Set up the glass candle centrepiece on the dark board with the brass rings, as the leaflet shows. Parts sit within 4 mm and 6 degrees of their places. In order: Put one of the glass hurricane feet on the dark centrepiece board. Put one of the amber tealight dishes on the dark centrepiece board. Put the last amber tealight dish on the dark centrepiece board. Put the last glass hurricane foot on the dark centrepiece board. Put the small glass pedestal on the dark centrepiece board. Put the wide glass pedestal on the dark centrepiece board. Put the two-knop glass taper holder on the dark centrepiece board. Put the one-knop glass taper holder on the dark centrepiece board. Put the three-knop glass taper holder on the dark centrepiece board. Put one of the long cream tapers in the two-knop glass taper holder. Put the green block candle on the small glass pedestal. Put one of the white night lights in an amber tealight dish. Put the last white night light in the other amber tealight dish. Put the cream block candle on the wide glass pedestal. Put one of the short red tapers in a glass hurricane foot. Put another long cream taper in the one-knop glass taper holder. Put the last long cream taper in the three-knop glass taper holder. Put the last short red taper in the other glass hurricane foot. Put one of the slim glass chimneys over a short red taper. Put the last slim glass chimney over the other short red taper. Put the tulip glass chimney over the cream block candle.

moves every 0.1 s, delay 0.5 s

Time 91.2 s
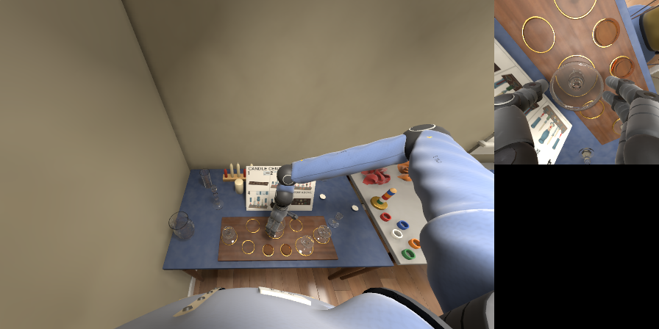C548 R536717344501600498441499420102t500437676i515561678m485561678e631583346

R499496499
hold
hold
R502492501t500505500i500497500m500496500
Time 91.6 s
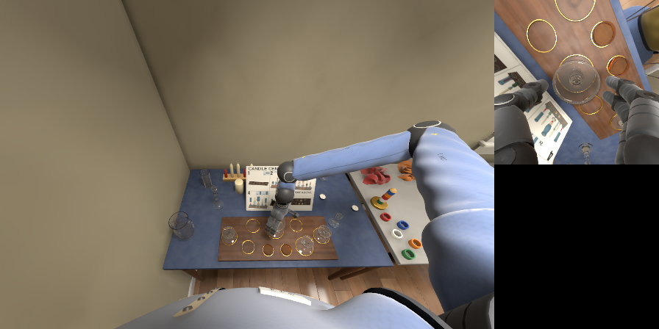C548 R536711343501600499441499420102t500437676i515561678m485561678e632580346

R507486504t500513500i500489500m500489500
R517482509i500489500m500488500
R527481514i500489500m500488500
R537480520t500504500i500488500m500488500
R543481524t500508500i500488500m500488500e536477473
